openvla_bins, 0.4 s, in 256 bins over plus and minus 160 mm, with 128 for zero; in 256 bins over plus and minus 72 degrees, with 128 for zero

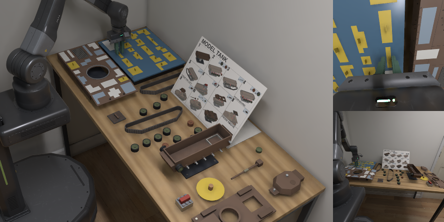R -236 -299 2137, -5 74 68, -83 34 -44, 17. Base. Camera 2102, 5 -73 -68

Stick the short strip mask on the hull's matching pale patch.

127 129 130 128 128 128 39 128 128 128
